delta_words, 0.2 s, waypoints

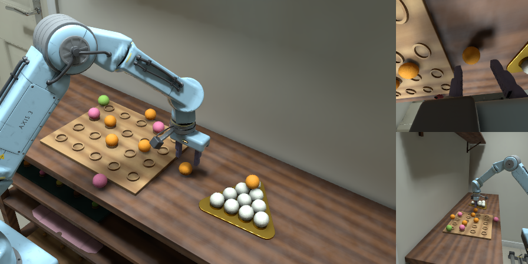R 9 692 829, 0 100 1, 85 0 -53, 48. Base. Camera 758, 5 59 80, 100 -8 0

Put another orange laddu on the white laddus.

R down 10 B500500500
